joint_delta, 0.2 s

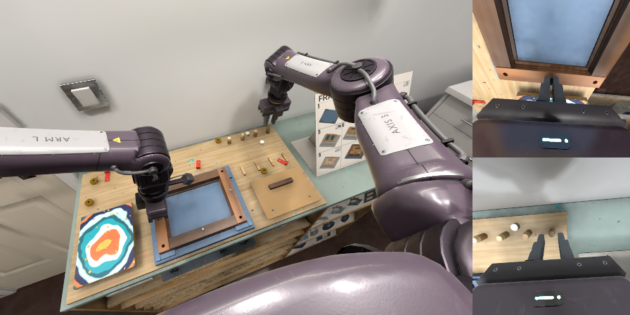R joints 92 28 -122 37 -62 24 106, 672 -378 76, 14 0 -99, 1 -100 0, 26. L joints 106 14 -125 103 -70 7 86, 428 109 67, 0 22 -97, -100 -2 -1, 5. Torso joints 818. Base. Camera 129 -28 632, 58 -22 -78, -35 -94 0

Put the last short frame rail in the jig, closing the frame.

R476489500477515502499500 L500500500501499499501495 B500500500
